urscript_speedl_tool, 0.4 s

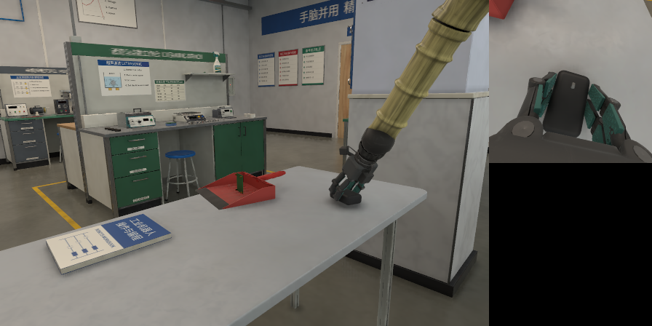R 324 334 1016, -22 82 53, 93 0 38, 59. Camera 375, -1 22 98, 100 3 0

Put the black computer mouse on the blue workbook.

speedl(in_tool([0.065, -0.116, -0.079, 0.09, 0.01, -0.11]), a=5)
rq_move(150)
